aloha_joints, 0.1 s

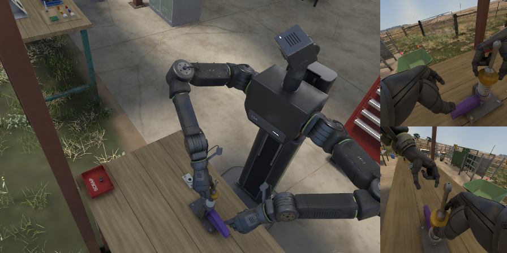R joints 107 26 -117 99 -74 24 -141, 506 58 973, -29 39 -87, 81 59 0, 22, tips 12 15 104, 14 63 105, 6 37 59, -8 34 53, -18 33 48. L joints 115 62 -123 113 -90 31 -130, 524 176 983, -8 -46 -88, -98 18 0, 30, tips 12 -10 105, 13 -69 105, 6 -36 62, -8 -34 55, -18 -33 50. Torso joints 687. Base. Camera 1005 346 1930, -51 -45 -73, -73 68 9
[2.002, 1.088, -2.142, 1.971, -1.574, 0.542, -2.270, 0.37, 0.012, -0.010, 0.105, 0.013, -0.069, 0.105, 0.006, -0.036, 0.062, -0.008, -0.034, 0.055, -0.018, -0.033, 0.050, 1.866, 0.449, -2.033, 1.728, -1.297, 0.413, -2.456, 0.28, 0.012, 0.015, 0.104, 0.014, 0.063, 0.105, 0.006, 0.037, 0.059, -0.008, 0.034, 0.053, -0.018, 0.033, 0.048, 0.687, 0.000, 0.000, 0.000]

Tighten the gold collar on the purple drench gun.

[2.002, 1.086, -2.141, 1.968, -1.571, 0.542, -2.271, 0.37, 0.012, -0.010, 0.105, 0.013, -0.068, 0.105, 0.006, -0.036, 0.062, -0.008, -0.034, 0.054, -0.018, -0.033, 0.050, 1.993, 0.405, -2.173, 1.843, -1.836, 0.349, -1.673, 0.09, 0.017, 0.055, 0.088, 0.019, 0.024, 0.087, 0.006, 0.037, 0.057, -0.008, 0.034, 0.052, -0.017, 0.033, 0.046, 0.687, 0.000, 0.000, 0.000]
